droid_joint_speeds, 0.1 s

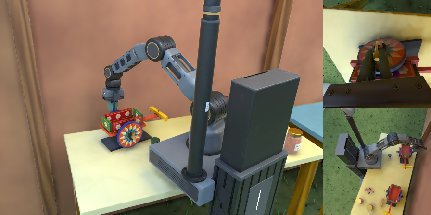R joints -14 48 79 8 55 10, 581 148 890, -6 10 -99, -1 -100 -10, 12. Torso joints 507. Base. Camera -680 787 1585, 72 -54 -44, -59 -81 4

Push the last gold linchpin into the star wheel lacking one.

[-0.01, 0.18, -0.29, -0.07, 0.41, 0.10, 1.00, 0.000, 0.000, 0.000, 0.00]
